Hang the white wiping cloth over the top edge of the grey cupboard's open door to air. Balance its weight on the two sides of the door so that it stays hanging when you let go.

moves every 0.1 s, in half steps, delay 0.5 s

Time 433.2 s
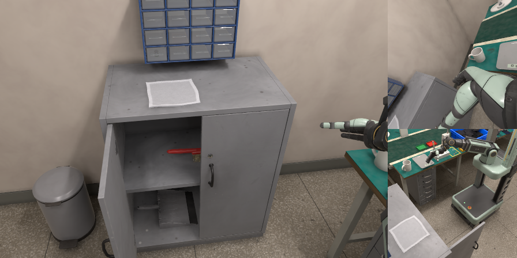C537 R594623416436540566577539551096t515488623i521606624m504606625r487607622e597601343

hold
Rm500498500
R501500502i498500500m500481499r500489501
Ri496500500m500456485r500458494
Ri495500500m502445462r502437467
Rm502458456r503449447
Ri498500500m502482468r502477457
Rr501496479
Rm500499494r500499493
Ri499500500m500500496r500500495
R490498507499496498500t500503501i500496501
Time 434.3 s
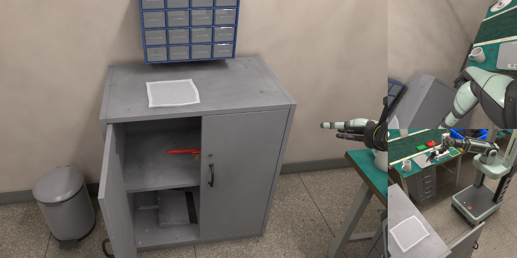C537 R594623416436540566577539551074t515488623i516605624m505548591r489543591e597601343

R475498520499492496500t500507501i500493501
R453496537499484491500t500510501i500490501r500500499
R432494556498478487500t500511500i500490500
R411494572498470482500t500511500i500490500
R390494587499464477500t500511500i500490500
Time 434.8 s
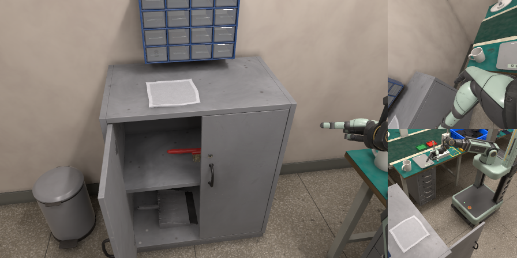C537 R593623416436540566577539551071t515488623i515604624m506544575r490540567e597601343

R377494596499460474500t500511500i500490500
R370494601499460474500t500511500i500489500
R368496602500460476500t500511500i500489500
R367498603499460477500t500510500i500495500
R367500603500462476500t500502500i500496500
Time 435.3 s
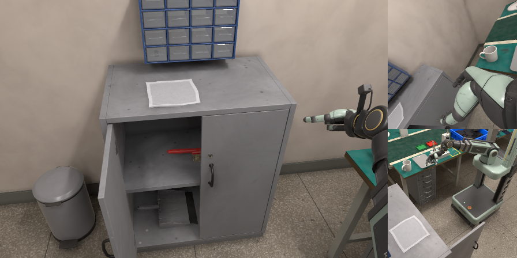C537 R575622429430549552570530565044t515506624i515586625m506544575r490540566e590599356

R367502603500464476500t500502500i500497500
R367506600500464476500t500499500i500499500
R367508600500464476500t500508499i500492499m500500498r500500499
R367510600502464474500t500501500i500499500m500499500r501500500
R367514603502466474500t500503500i500497500r501500500
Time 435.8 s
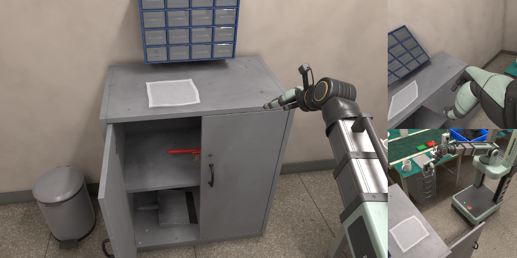C537 R547622449429563531553519583026t515519624i515575625m506544575r490540566e573594382

R367518600504466473500t500498501i500502501m500500501r500500501
R367522600502466472500t500499500
R368526597504464471500
R368534597503464469500
R378540588503464469500
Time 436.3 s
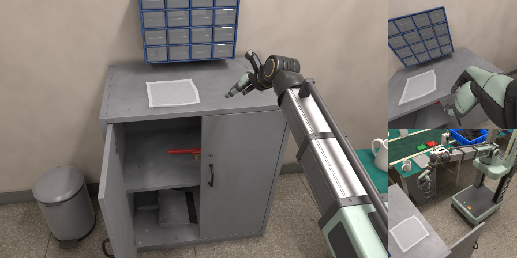C537 R521625467435574515534510593021t515522624i516571625m506543574r491540566e551592408

R393544578504468471500
R414544561504470473500
R432544549503476476500
R452538535500482483500
R466532525
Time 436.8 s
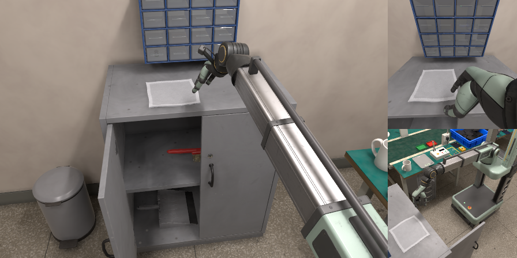C537 R491633488453588501508503600022t515521624i516573626m506543574r490540566e526593434

R481522515499494496500
R493512507
hold
hold
hold
